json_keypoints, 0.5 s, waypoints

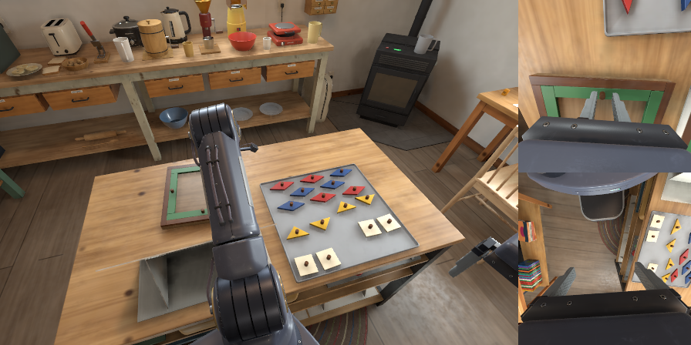R 377 3 398, 0 0 -100, 0 100 0, 110. L 237 715 71, -1 0 -100, -35 -94 0, 27. Base. Head 62 46. Camera 10 72 802, 33 61 -72, 88 -47 0
{"right": {"points": [377.1, 3.1, 518.4, 377.0, -62.0, 398.5, 376.9, 68.0, 398.3]}, "left": {"points": [237.9, 714.7, 190.7, 228.9, 693.1, 70.7, 245.3, 736.9, 70.7]}, "base": [0.0, 0.0, 0.000], "head": [1.077, 0.802]}

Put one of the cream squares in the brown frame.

{"right": {"points": [377.3, 2.4, 518.3, 377.3, -62.5, 398.3, 377.2, 67.5, 398.3]}, "left": {"points": [370.3, 559.8, 212.7, 344.4, 552.6, 93.5, 379.1, 583.9, 93.2]}, "base": [-0.1, 0.1, 0.000]}
